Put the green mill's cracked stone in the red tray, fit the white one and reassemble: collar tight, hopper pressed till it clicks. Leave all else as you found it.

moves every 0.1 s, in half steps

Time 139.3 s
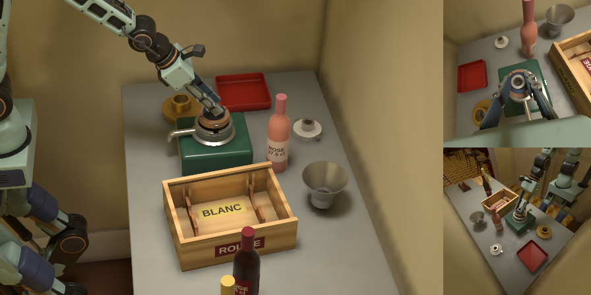C543 R495794616560580509515500401035e382687600

R515470554500490500500
R523478575500486498500
R526490590500484498500
R527500596500482498500
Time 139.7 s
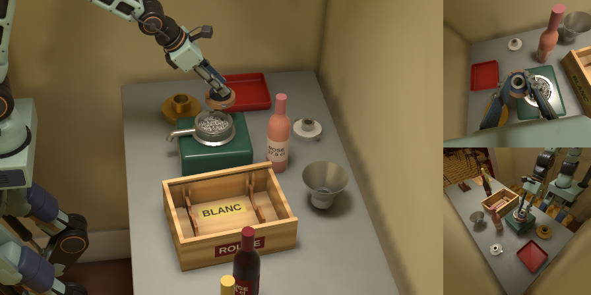C543 R499789631558580514524500403035e385688604

R527510595500482498500
R527518596502484498500
R526524592502486500500
R524530590500486500500
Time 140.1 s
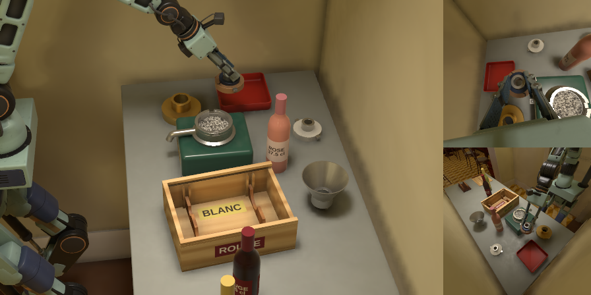C543 R505794652556580521535500406035e396693611

R524538588500486498500
R523544584502488498500
R522550579502488498500
R521554573500490498500
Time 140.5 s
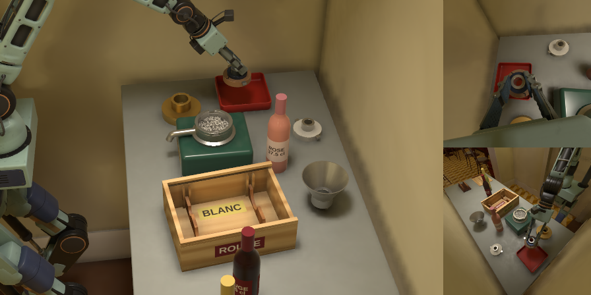C543 R511804671554580527544500410035e407701619

R516552554500492498500
R508544532
R504532513
R502522502
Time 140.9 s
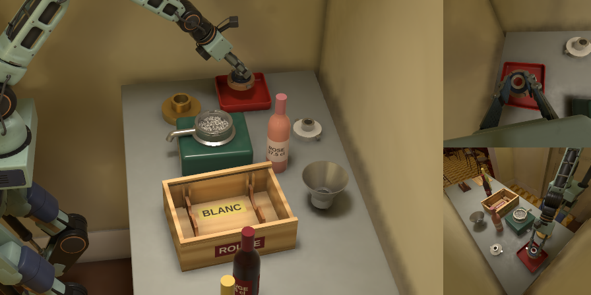C543 R514814679553579529548500412035e413708625

R498510498
hold
R498496500
hold
